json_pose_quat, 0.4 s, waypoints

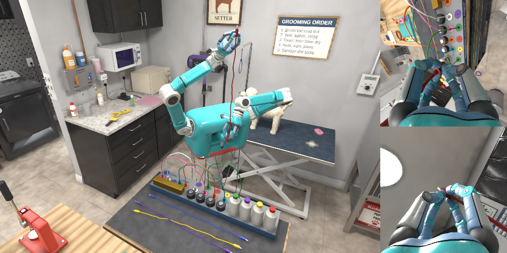R 324 -129 1804, 67 8 74, 44 76 -48, 5, tips 0 -3 123, 16 0 123, 0 15 123, -7 0 123. L 330 -116 1258, 28 -53 -80, -88 19 -43, 5, tips 0 4 121, 14 0 122, 0 -14 122, -5 0 122. Base. Camera 1226 -733 1923, -80 34 -48, 40 92 -1
{"right": {"position": [0.324, -0.129, 1.804], "rotation": [0.879, -0.160, 0.324, -0.310], "gripper": 0.005, "thumb": [0.000, -0.003, 0.123], "index": [0.016, 0.000, 0.123], "middle": [0.000, 0.015, 0.123], "ring": [-0.007, 0.000, 0.123]}, "left": {"position": [0.330, -0.116, 1.258], "rotation": [0.044, 0.555, -0.769, 0.314], "gripper": 0.005, "thumb": [0.000, 0.004, 0.121], "index": [0.014, 0.000, 0.122], "middle": [0.000, -0.014, 0.122], "ring": [-0.005, 0.000, 0.122]}, "base": [0.000, 0.000, 0.000]}

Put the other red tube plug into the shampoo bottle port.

{"right": {"position": [0.324, -0.129, 1.803], "rotation": [0.879, -0.161, 0.325, -0.310], "gripper": 0.000, "thumb": [0.000, 0.006, 0.117], "index": [0.005, 0.004, 0.117], "middle": [-0.004, 0.001, 0.115], "ring": [0.006, 0.000, 0.115]}, "left": {"position": [0.331, -0.115, 1.258], "rotation": [0.045, 0.556, -0.768, 0.315], "gripper": 0.000, "thumb": [0.000, -0.017, 0.104], "index": [-0.018, 0.000, 0.098], "middle": [0.000, 0.017, 0.098], "ring": [0.027, 0.000, 0.092]}, "base": [-0.026, 0.007, -0.155]}
